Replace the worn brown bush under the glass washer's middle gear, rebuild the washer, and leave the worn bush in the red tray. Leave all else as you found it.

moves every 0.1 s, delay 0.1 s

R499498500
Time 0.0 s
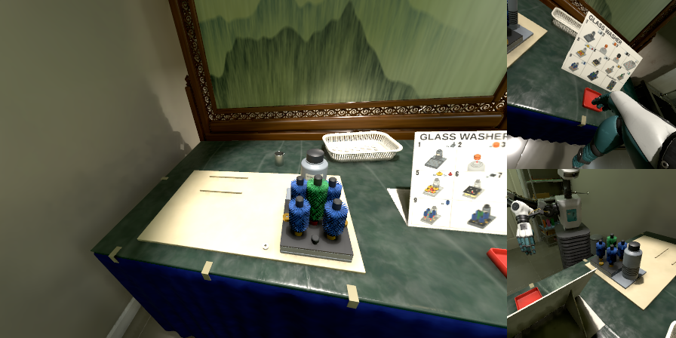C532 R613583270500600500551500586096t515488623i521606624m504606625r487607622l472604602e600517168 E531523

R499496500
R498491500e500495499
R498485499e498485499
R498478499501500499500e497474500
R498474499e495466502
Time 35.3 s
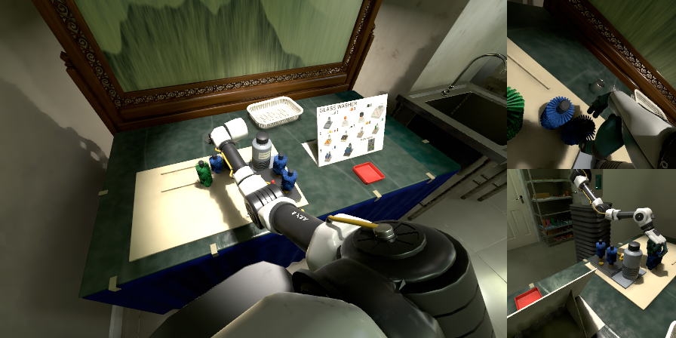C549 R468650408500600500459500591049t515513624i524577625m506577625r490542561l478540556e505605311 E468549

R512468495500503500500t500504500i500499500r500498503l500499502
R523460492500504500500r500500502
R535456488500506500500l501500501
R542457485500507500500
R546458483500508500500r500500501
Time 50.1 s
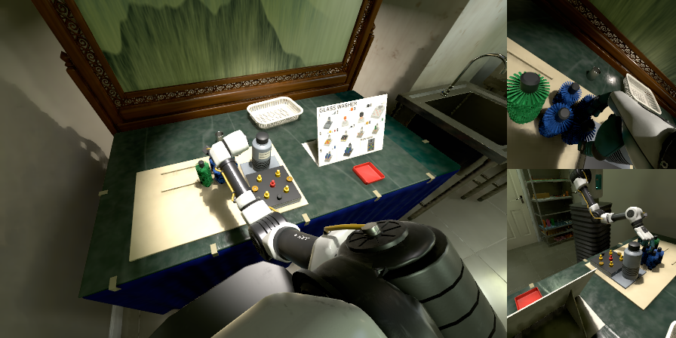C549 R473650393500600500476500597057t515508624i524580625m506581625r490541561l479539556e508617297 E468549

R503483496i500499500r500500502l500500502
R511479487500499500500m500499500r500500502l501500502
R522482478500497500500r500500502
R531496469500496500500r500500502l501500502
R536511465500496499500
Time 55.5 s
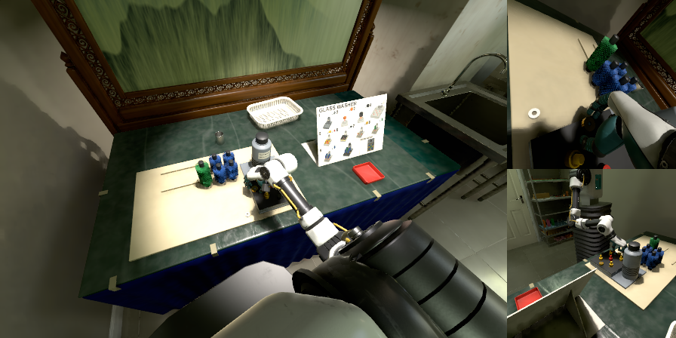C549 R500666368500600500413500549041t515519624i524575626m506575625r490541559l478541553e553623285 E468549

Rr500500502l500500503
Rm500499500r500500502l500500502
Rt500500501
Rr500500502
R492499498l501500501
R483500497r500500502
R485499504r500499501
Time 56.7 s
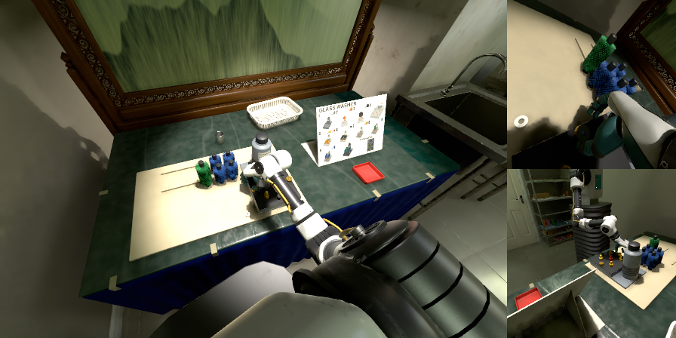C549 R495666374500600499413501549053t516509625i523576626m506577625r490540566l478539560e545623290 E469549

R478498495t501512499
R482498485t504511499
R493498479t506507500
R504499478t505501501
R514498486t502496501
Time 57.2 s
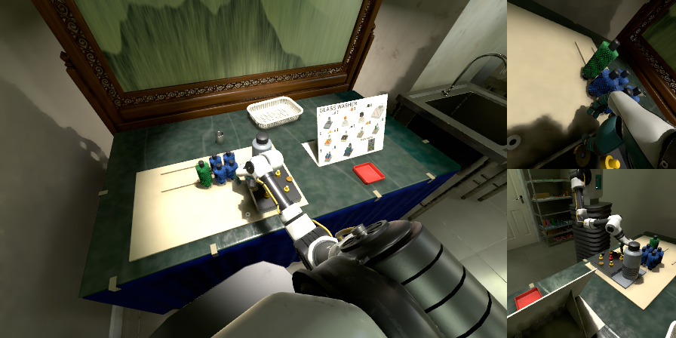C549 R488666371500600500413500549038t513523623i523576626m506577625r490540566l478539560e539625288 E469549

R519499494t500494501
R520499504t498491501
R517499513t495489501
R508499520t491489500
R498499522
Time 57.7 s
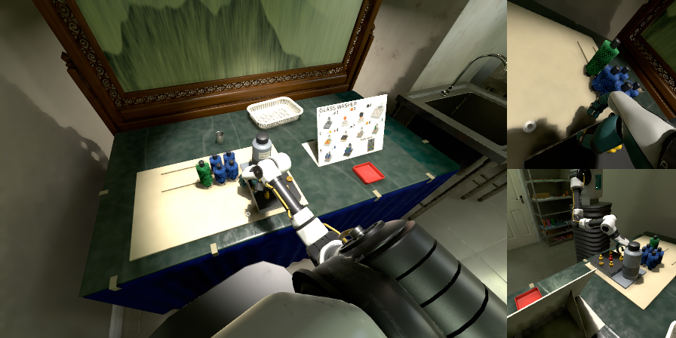C549 R495666369500600499413500549043t525519625i523576626m506577625r490540566l478539560e547624287 E468549

R486498517t488502499
R478498508t493507500
R478497496t497508500
R483497486t502508500
R493497479t506507500
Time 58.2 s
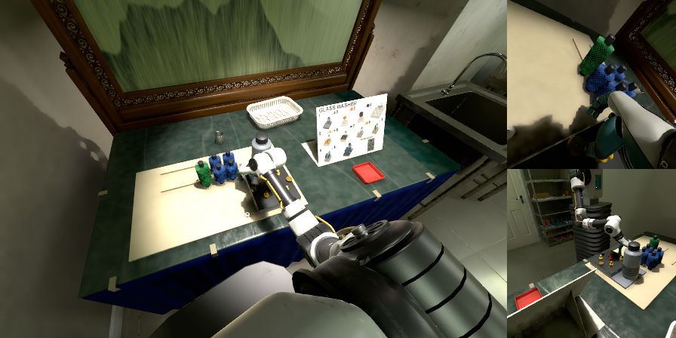C549 R490666375500600500413500549049t506512624i523576626m506577625r490540566l478539560e540624291 E468549

R503499477t509504501
R513500483t510498501
R520501491t509493502
R521501503t505489502
R518501513t500486502
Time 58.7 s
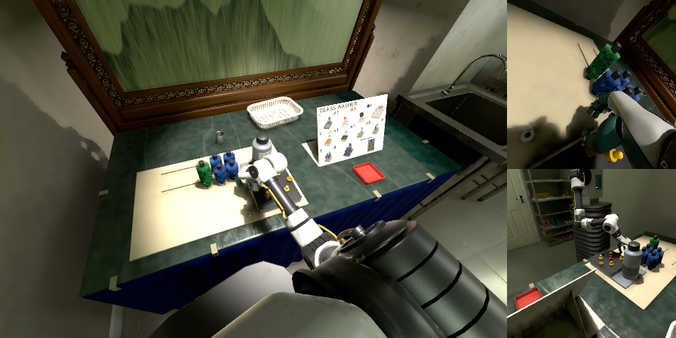C549 R492665368500600500413500549033t519528623i523576626m506577625r490540566l478539560e544625286 E468549

R508500519t494487501
R498499522t491491500
R486498517t490499500
R479497508t490507500
R478497496t493512500
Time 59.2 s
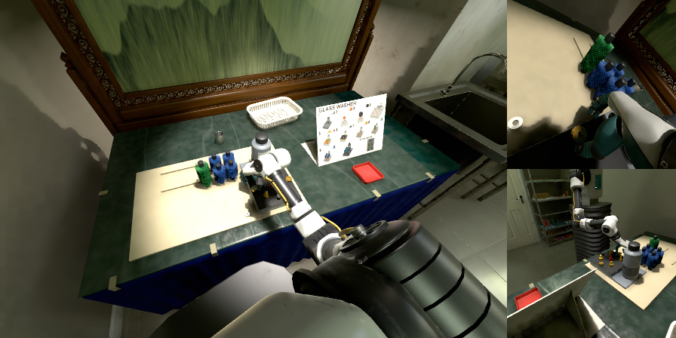C549 R494666375500600500413501549057t518504624i523576626m506577625r490540566l478539560e544623291 E468549

R481497486t499516500
R490498480t506515500
R501499476t512510500
R513500482t513502501
R520500490t510496501
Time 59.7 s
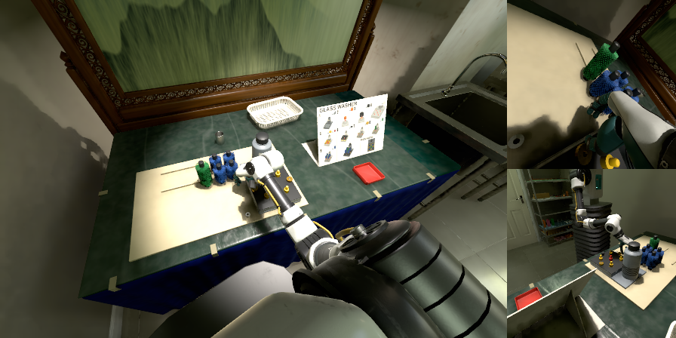C549 R489665370500600500413500549036t508526623i523576626m506577625r490540566l478539560e540625287 E468549

R521500503t506492502
R517501513t501488502
R508500519t495486502
R499500522t489487502
R489499518t484492501
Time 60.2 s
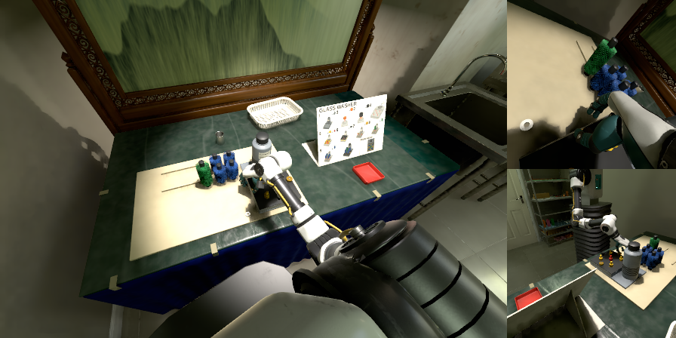C549 R495665371500600499413500549042t532520624i523576626m506577625r490540566l478539560e547624289 E468549

R482499512t482503500
R478498500t484514500
R479497490501500501500t491520499
R488497481t501521500
R498498477t510520500
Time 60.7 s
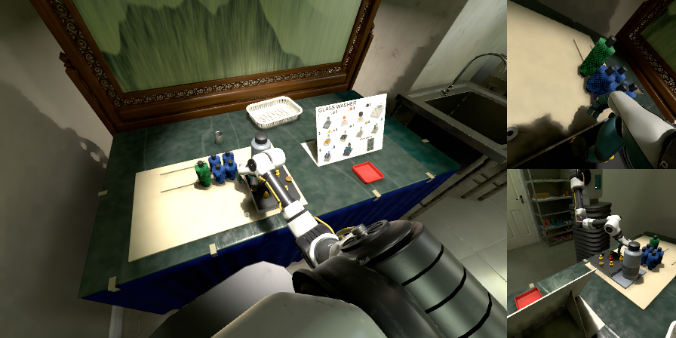C549 R489665374501600500413501549056t501506623i523576626m506577625r490540566l478539560e539624290 E468549

R511500478t514511501
R522501484t514501502
R528501493t512493503
R528501500t507485504
R521501503t500481504
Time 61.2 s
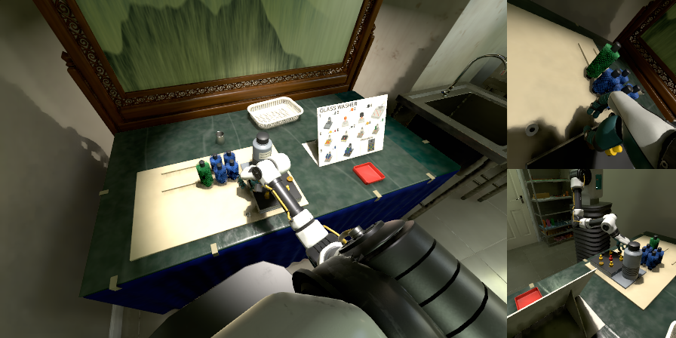C549 R495664367500600500413500549026t520536621i523576626m506577625r490540566l478539560e548625285 E469549

Rt496484502
Rt495493500
Rt495499500
hold
hold
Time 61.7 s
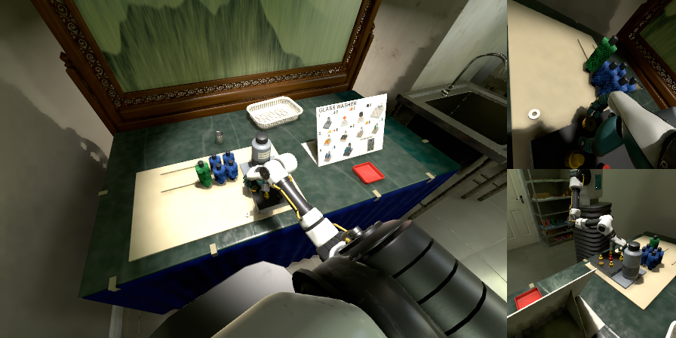C549 R499665367500600500413500549046t517516625i523576626m506577625r490540566l478539560e553624285 E468549

R491498499
R483498499
R486498506
R497498515
R499498521t500502499
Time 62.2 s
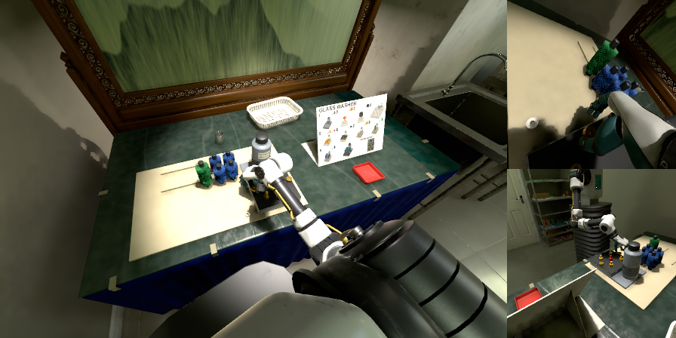C549 R495665368500600500413500549046t515515625i523576626m506577625r490540566l478539560e548625286 E468549

R493498521t496506499
R484498514t495510499
R478498505t498513499
R479498493t502513499
R484498484t506510499
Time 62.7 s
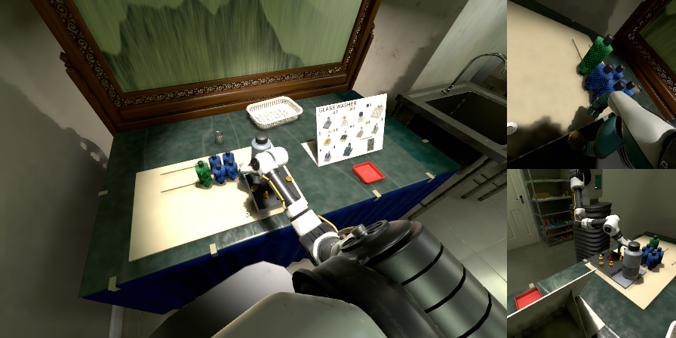C549 R492665375500600500413500549048t509514624i523576626m506577625r490540566l478539560e541623291 E468549

R496499479t506505500
R506499479t503499501
R517498484t501495501
R522498490t499494501
R524499497t498494501
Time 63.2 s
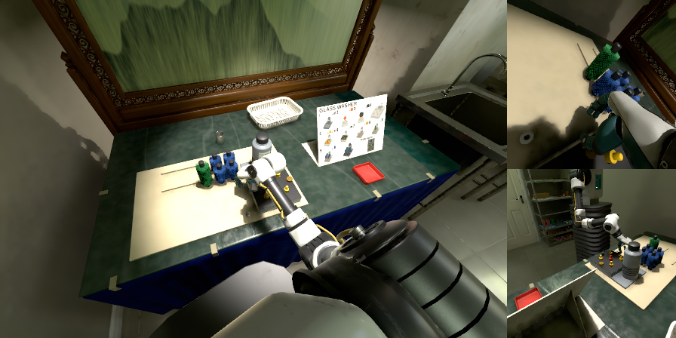C549 R491665368500600500413500549039t517522624i523576626m506577625r490540566l478539560e543626285 E468549

R522499502t497496500
R514499502t499499500
R506498501
Rt500501500
hold
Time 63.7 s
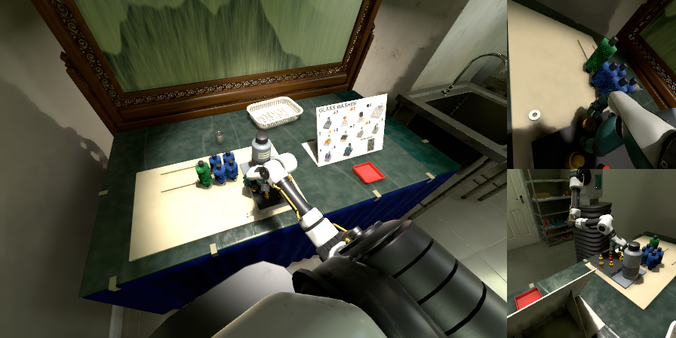C549 R499665367500600500413500549045t515516625i523576626m506577625r490540566l478539560e553624285 E468549

hold
Rt500513500i500488500m500489500
hold
Rt500512500i500487500m500488500
Rm500495500
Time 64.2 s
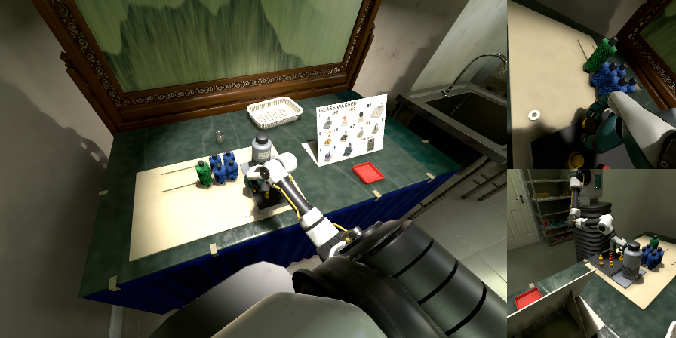C549 R499665368500600500413500549027t515526625i524567626m506569625r490540566l478539560e553624285 E468549

Rt500501499i500498499m501500500
Rt501508497i499497498m500498498r500500499l501500499
Rt501515495i499494497m500495497r500500497l501500497
Rt502518495i499492498m499493497
Rt501516496i499492498r500500497l501500497
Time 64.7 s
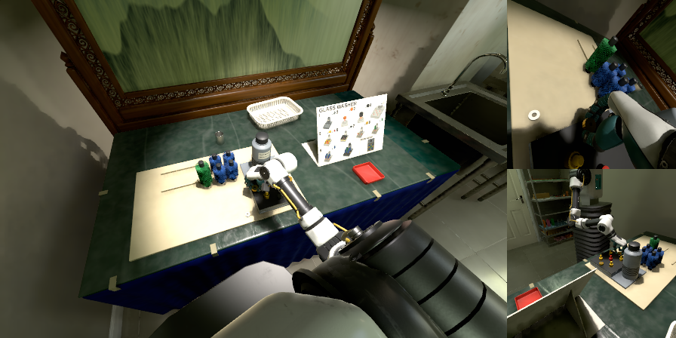C549 R499665368500600500413500549020t515529624i524564625m506566625r490540565l479539558e553624285 E468549

Rm500493498r500500497l501501497
Rt501515495
Rr500500497l500500498
R499499500500489500500r500501497l500500498
R499499500500471500500
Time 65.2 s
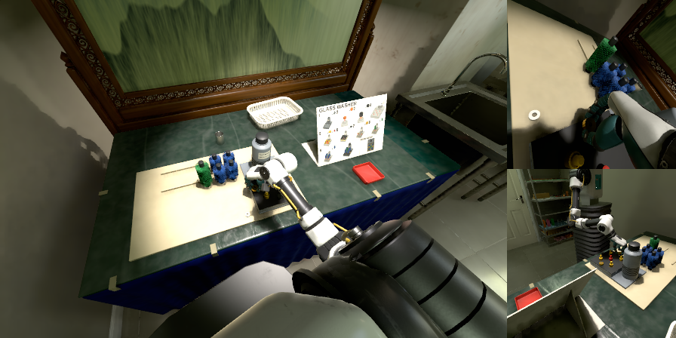C549 R499665367500600500413500549019t515530624i524563625m507566625r490540560l479540554e553624285 E468549

R500498500500461500500
R500497500500466500500m499493497r500501498l500501498
R499495500500475500500
R499493500500480500500
R499491500500486500500r500501499l500501499
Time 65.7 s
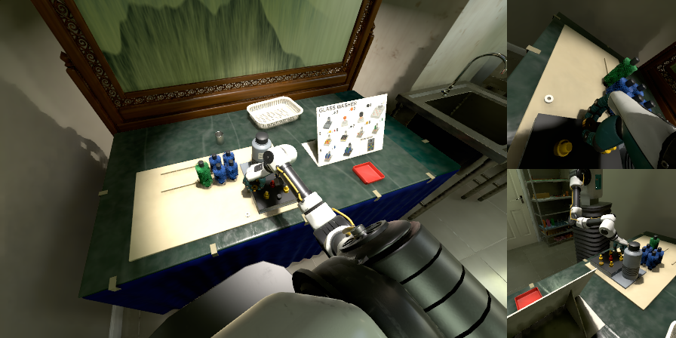C549 R499664367500600500400500504019t516530624i524563625m506565625r490541557l478541551e552619295 E468549

R499490499500496500500
R496489500500506500500
R491488501500514500500
R487489502500518500500
R483491502500520500500
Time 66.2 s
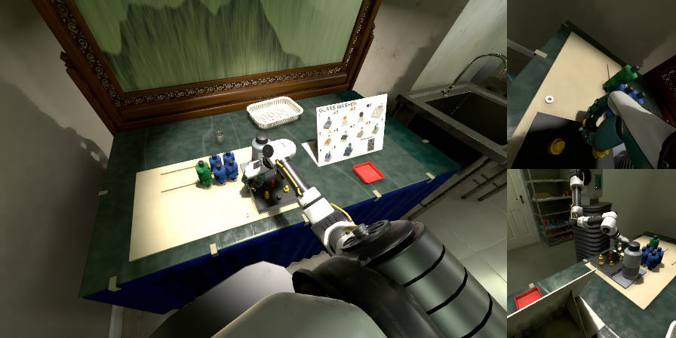C549 R498660368500600500400500501019t516530624i524563625m506565625r490542556l478542551e551618297 E468549

R481494503500520500500
R479497504500520500500
R480498504500520500500
R480498504500521500500
R481500504501521500500
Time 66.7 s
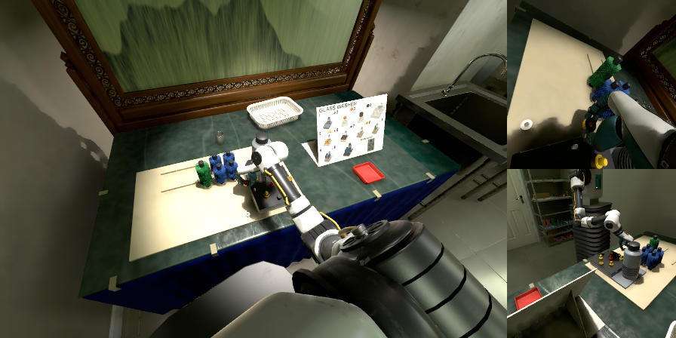C549 R489658370500600499406500533019t515530624i524563625m506565625r490542556l478542551e543623293 E468549

R482505503501520500500
R486513502501519500500
R491520501500517499500
R496528500500512499500
R498533500
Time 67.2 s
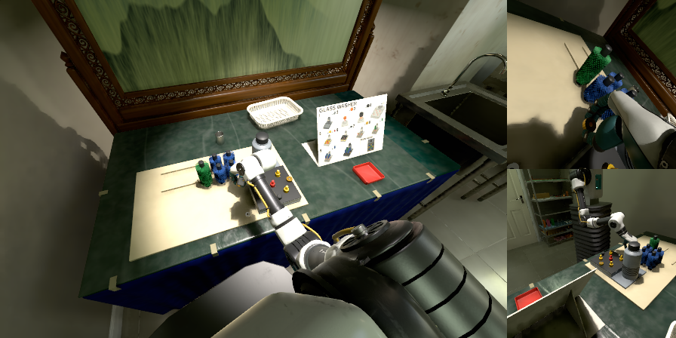C549 R482663372500600499421500562019t515530624i524563625m506565625r490542556l478542551e531626286 E468549

R499531499501502500500
R500521499
R500510498
R500503499
hold
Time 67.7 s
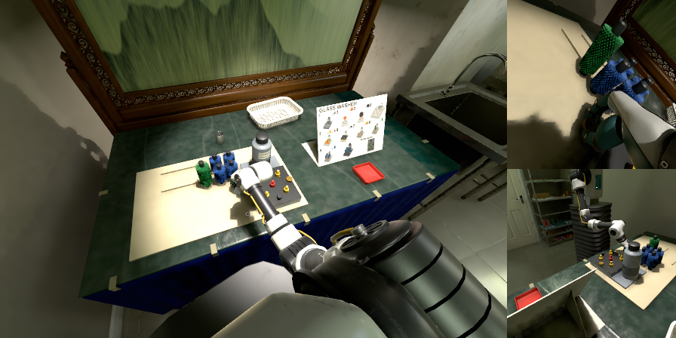C549 R482676372500600500425500566019t515530624i524563625m506565625r490542556l478542551e529627283 E468549

hold
Rt500511497i499494498m500495498r500501500
Rt500504499i500498499m500498499
Rt500499500i500501500m500501500r500499500
Rt500497500i500503500m500503500r500499500
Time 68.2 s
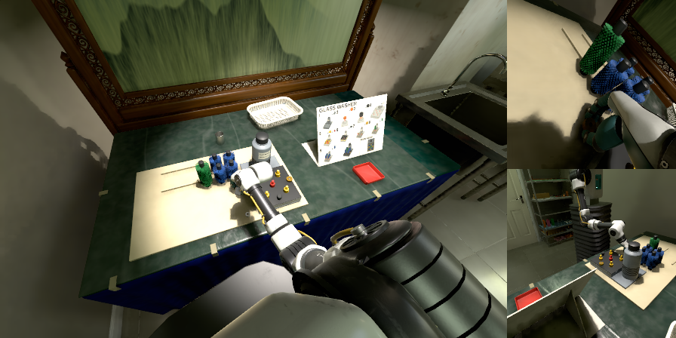C549 R482676372500600500425500566021t515529624i524564625m506566624r490543556l478542551e529627284 E468549

R499498499t500495500i500505500m500505500
R499497499t500485500i500517500m500515500r500499504l501498502
R499490499t500487500i500514500m500511501l501498505
R500482499500501500500t500491500i500509500r500499507l500499504
R501472499500504500500l500499503
R503467499500508500500r500500504l500500503
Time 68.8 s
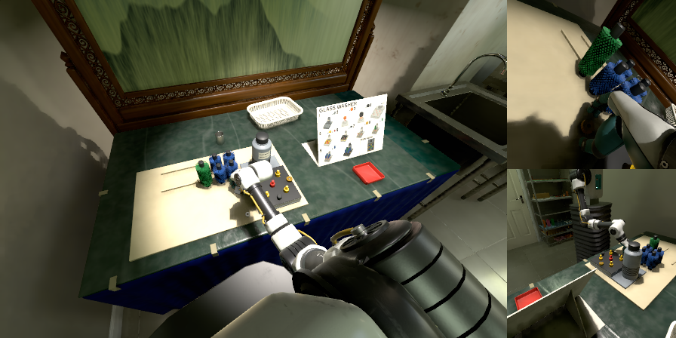C549 R482673372500600500425500566050t515515624i524579625m506579625r491541561l479540555e529627283 E468549

R507469500500513500500l500500503
R512474501500517500500r500500502l500501503
R517480502500520500500l500500502
R520483503500521500500
R522486503500521499500
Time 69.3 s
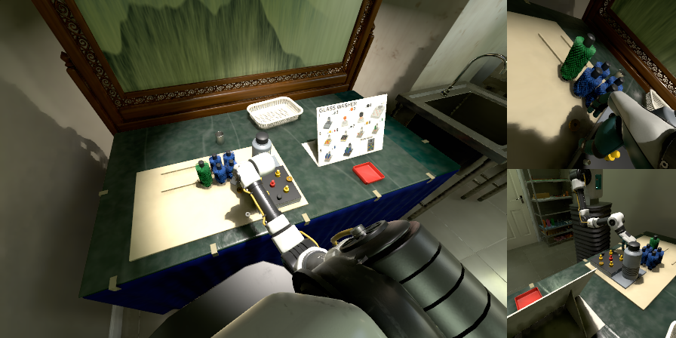C549 R486660373500600500442499581051t515514624i524580625m506579625r491540565l478540559e530628282 E468549

R523486503500520499500
R524490503500520500500
R525493503500520500500
R525496503500520500500
R525496503500520499500
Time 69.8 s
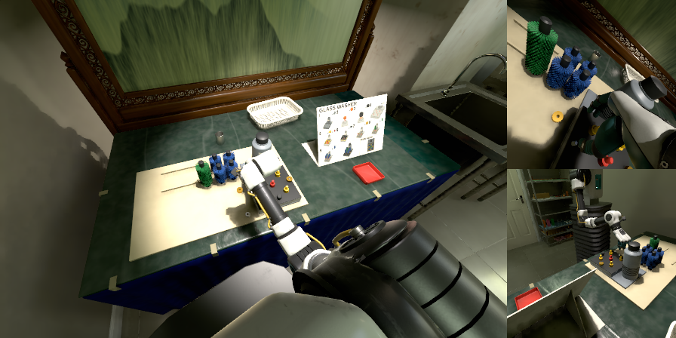C549 R498656375499600500473500596051t515514624i524580625m506579625r491540566l478539559e535628280 E468549

R525498503500520499500
R525499503500520499500
R525499503500520500500
R525498503500520500500
R525498504500520500500
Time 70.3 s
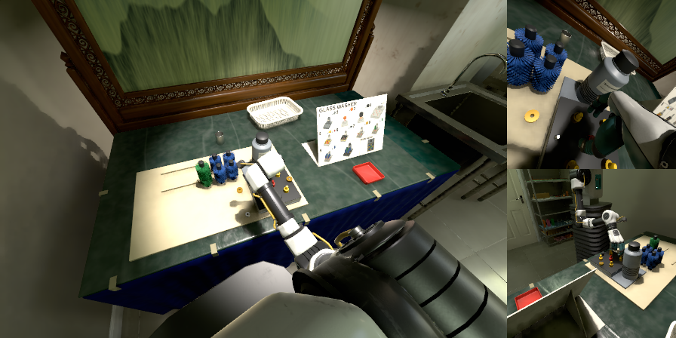C549 R510655377500600500506500600051t515514624i524580625m506579625r491540566l478539559e539628281 E468549

R526498504500520499500
R525498504500520499500
R525498503500520499500
R525499503500520500500
R525499503500520500500
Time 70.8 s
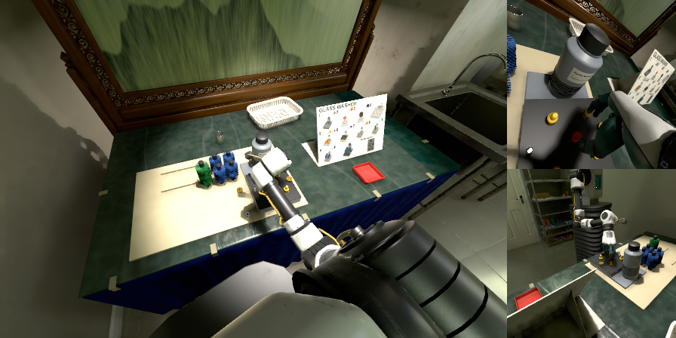C549 R523655379500600500538500592051t515514624i524580625m506579625r491540566l478539559e543626283 E468549

R525500503500521500500
R525502503500521499500
R523505503500519499500
R520508503500517499500
R513509502500513500500
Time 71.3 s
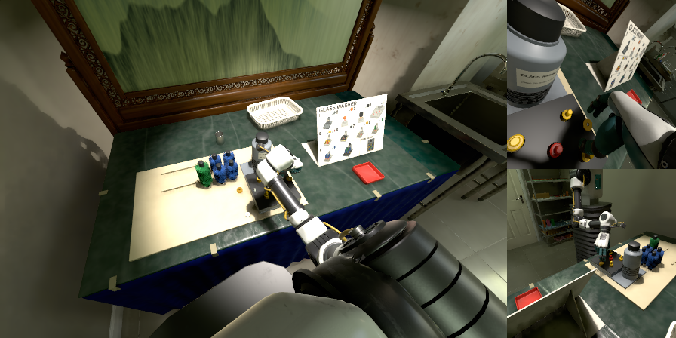C549 R535656380500600500567500574051t515514624i524580625m506579625r491540566l478539559e546624287 E468549

R508509500500509500500
R503506499
hold
hold
hold
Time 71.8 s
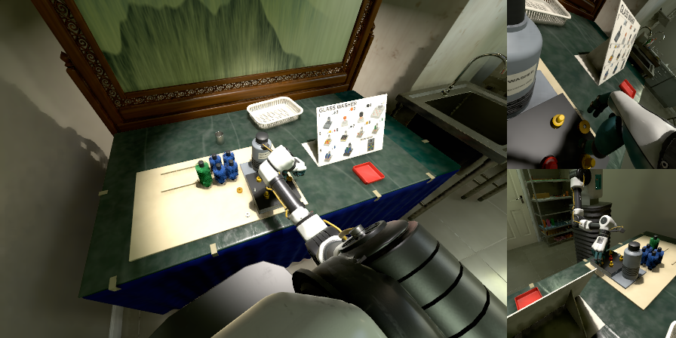C549 R539660381500600500576500565051t515514624i524580625m506579625r491540566l478539559e546624289 E468549

R500504499t500506500i500494500m500494500
R500510499t500512500i500488500m500488500
R500513499t500512500i500488500m500488500
R499511499t500510500i500488500m501488500
R499507499t500509500i500495500m501495500
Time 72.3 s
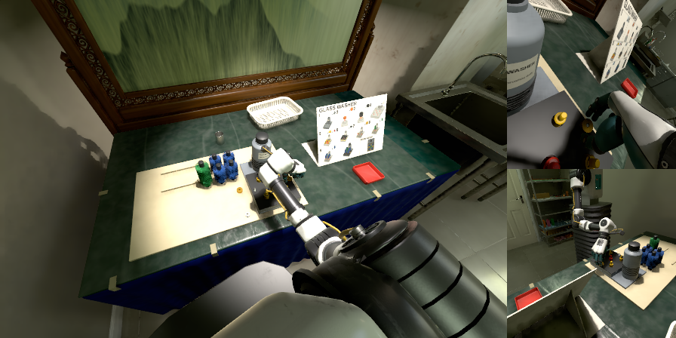C549 R539664381500600500576500565028t515525624i524568625m506567626r491540566l478539559e546624288 E468549

Rt500503500i499495500m500499500
Rt500499500i499498500m500498499
R499500499t501509497i499493498m499492497r500500499l501500499
Rt502520493i498488496m499487495r500500497l501500497
R499500499500498500500t503526490i498485495m499485494
R499499499500487500500r500500497
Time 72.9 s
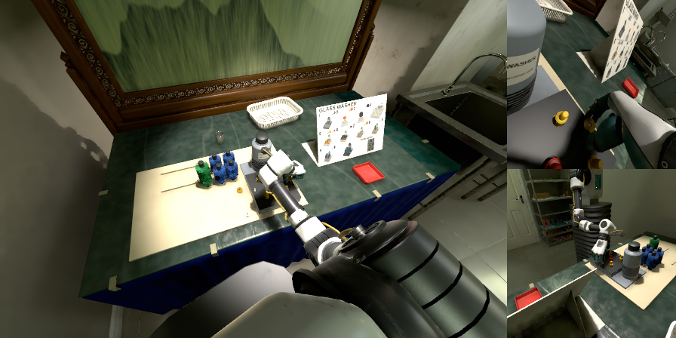C549 R539666381500600500576500565019t515529624i524563625m506563625r491540565l479539558e545624288 E468549

R499499499500475500500t502525491i497485495m500486494r499500497l500500498
R500499499500467500500i497486495l500501498
R500499499500465500500t501522492i497487496m501488495r500500497l501501498
R499499499500465500500t501525490i498486495m500487494r500501497l501501498
R499499499500467501500l500501498
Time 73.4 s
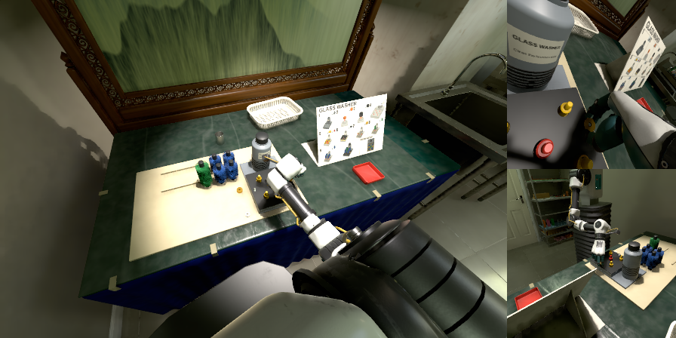C549 R539666381501600500546500589018t516530624i524563625m505563625r490540560l479540554e556623283 E468549

R499499499500478501500m500487495r500501498l500500498
R499499499500490500500r500501498l500501498
hold
R499499499
Rt501525491m500486494r499501499
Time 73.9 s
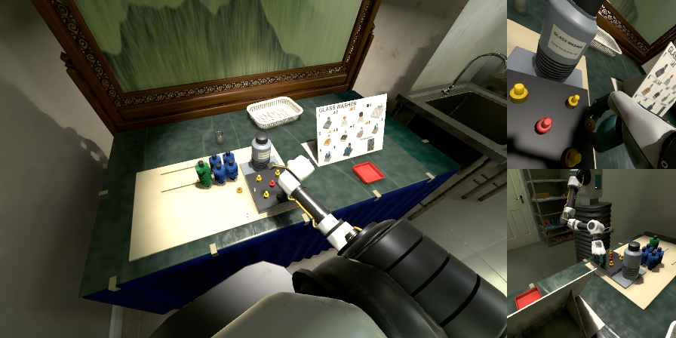C549 R539666381500600500517500599018t516530624i525563625m506563625r490542557l479542551e566620282 E468549

Rt500513496i498493498m500493497r500501500
Rt501500500i500499500m500499500r500500501
Rt500498500i500502500m500502500r500499500
Rt500496500i500504500m500504500
Rt500490500i500511500m500511500r500500502l500499501
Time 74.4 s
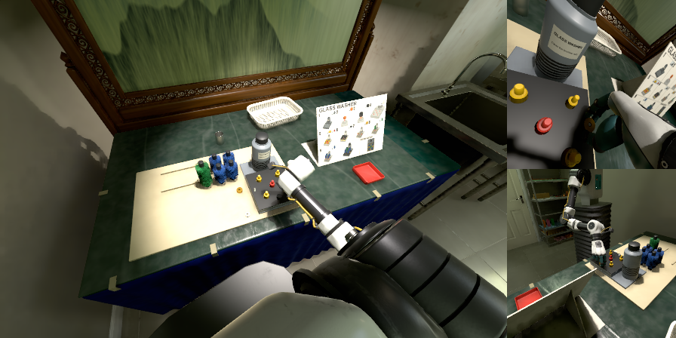C549 R539666381500600500517500599021t516528624i525564626m506565626r490542557l479542551e566620282 E468549

Rt500488500i500514499m500513499r500500504l501497503
Rt500492501i499510500m500509500r500499504l500498505
Ri499503500m500503500r500499506l500499503
Rm500499500l500500502
Rr500500504l500500502
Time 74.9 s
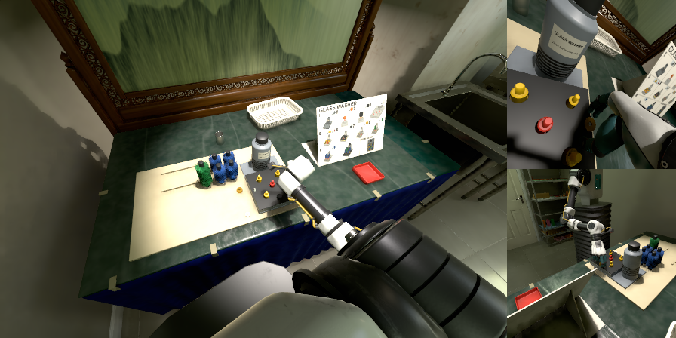C549 R539666381500600500517500599046t515517625i524578625m506578625r490541562l478539555e566620282 E468549

hold
Rl500500502
R497498504r500500501
R494498512l500500502
R498498515
R509498510l501500501
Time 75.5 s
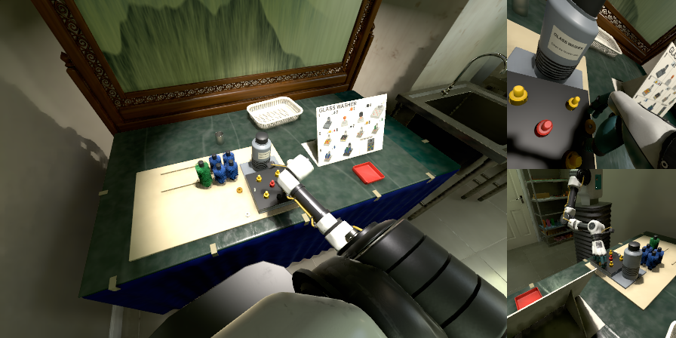C549 R538666383500600500517500599045t515517625i524577625m506576625r490540566l478539558e564620283 E468549

R518498507
R520499510t498505499
R513498516t497508499
R502498520t498511499
R490497518t501511499
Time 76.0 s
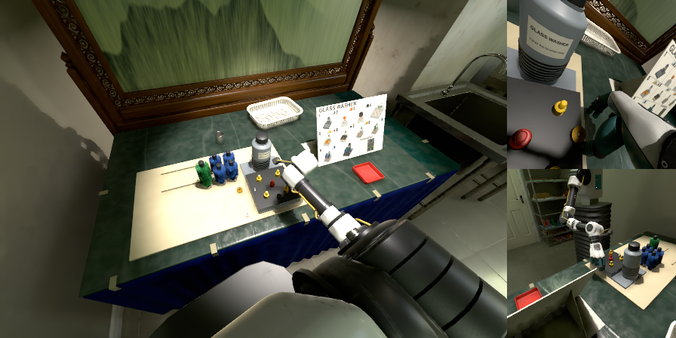C549 R544666388500600500517500599051t513511625i524577625m506576625r490540566l479539559e567617288 E469549

R481498512t503509499
R478498501
R481498491t503501500
R489498483t502498501
R498499480t501496501
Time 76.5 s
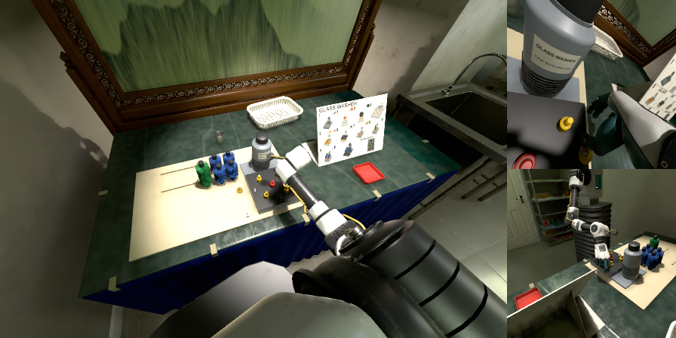C549 R538665392500600500517500599037t515524623i524577625m506576625r490540566l479539559e559620290 E468549

R508500481t500492501
R517500486t497489501
R521500495t493487501
R522500505t488488501
R518500513t484494501
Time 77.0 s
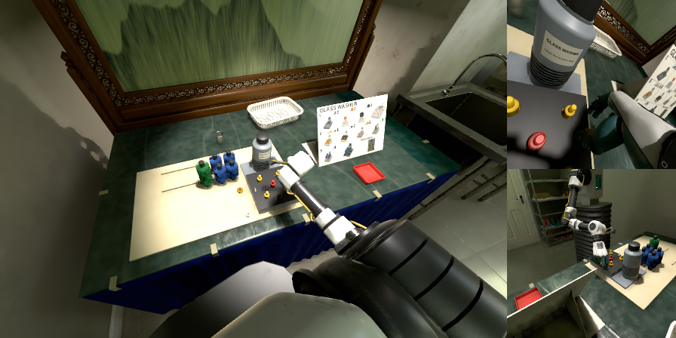C549 R540665386499600500517500599044t528517624i524577625m506576625r490540566l479539559e565619286 E468549

R508499519t484506500
R494498519t490513500
R482497513t497513500
R478497502t501510500
R479497492t506507500
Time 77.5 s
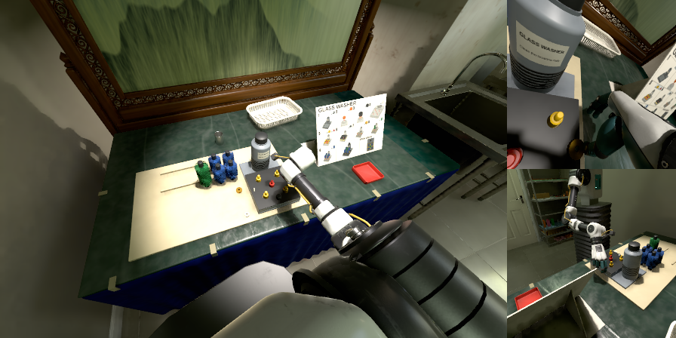C549 R541666392500600499517500599048t505514624i524577625m506576625r490540566l479539559e561618291 E468549

R486498484t509502501
R496500479t510495501
R507501479t508489502
R517501484t505483503
R522501493499500500500t498480503
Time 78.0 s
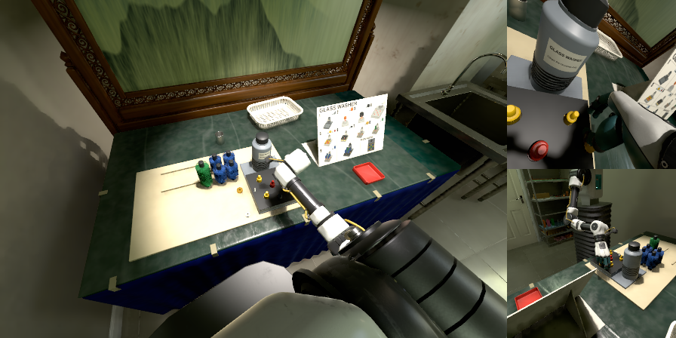C549 R537665387500600501516499599029t520533622i524577625m506576625r490540566l479539559e561620286 E468549

R523501503t491478502
R518502510t485478502
R510502514t481480501
R501502513t474486501
R493502508t471492500
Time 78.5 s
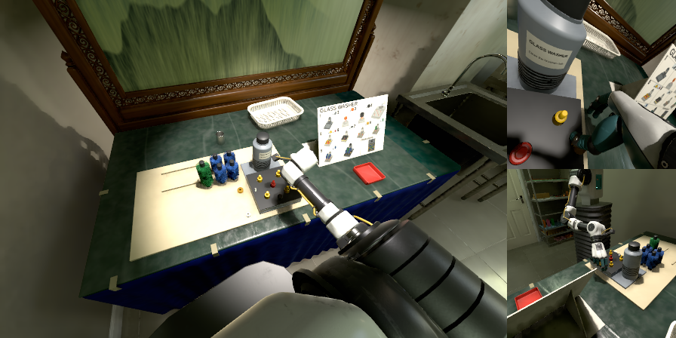C549 R543664391498600500518500598049t535512623i524577625m506576625r490540566l479539559e566617289 E469549

R488501499t471499500
R488501490t474504499
R493501482t477506498
R501501477t481504497
R511501479t484502497
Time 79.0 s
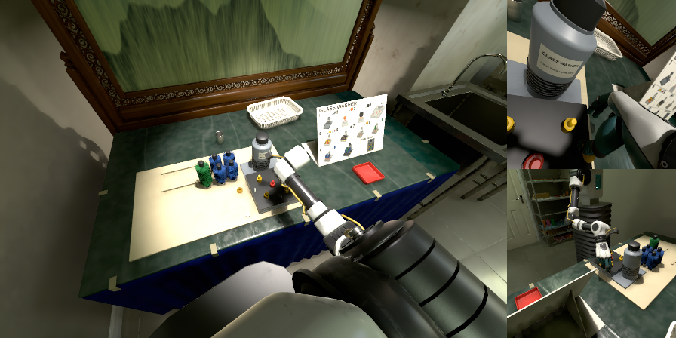C549 R536664391499600500518500598048t514513625i524577625m506576625r490540566l479539559e559620290 E468549

R521500485t485499498
R525500496
R521498508t494506499
R511499515t510503501
R500497518t514502502
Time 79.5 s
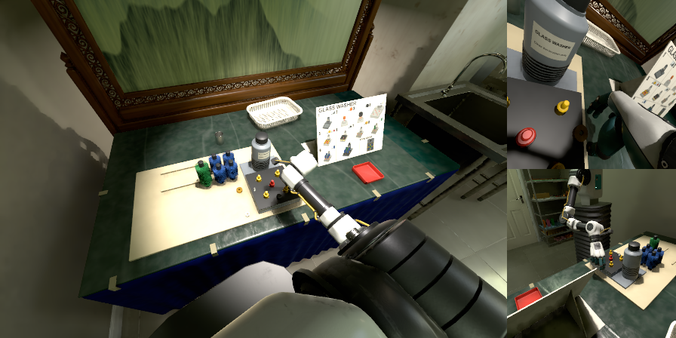C549 R543665387500600500517500599047t499515622i524577625m506576625r490540566l479539559e567617287 E468549

R490498516t513502502
R482497511t507501501
R480498501t506500500
R480499490t507498500
R486500481t506496501
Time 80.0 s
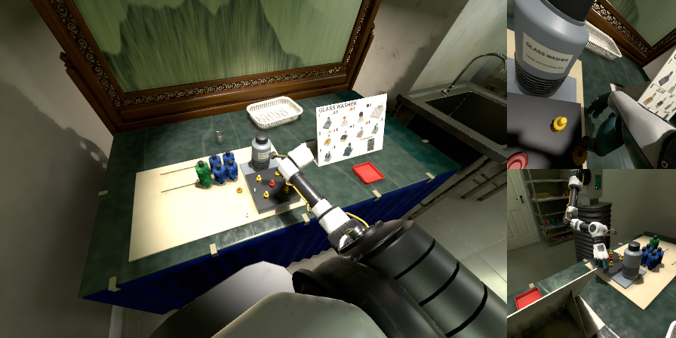C549 R540665393500600500516500599041t512521624i524577625m506576625r490540566l479539559e560618291 E468549

R494500475t504493501
R503500472t501492501
R509499473t498493501
R509498481t497498500
Rt497501500
